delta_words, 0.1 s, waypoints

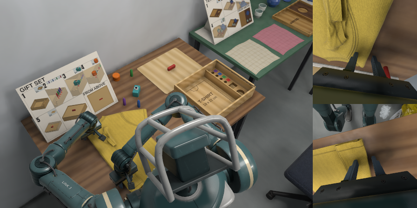R -128 1154 524, 0 100 1, -77 1 -64, 40. L -326 1153 769, -20 95 25, -77 0 -64, 40. Base. Camera 1172, 0 76 64, 100 -1 0

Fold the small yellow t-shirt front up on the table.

R down 4 tipaway 0 L down 4 B500500500
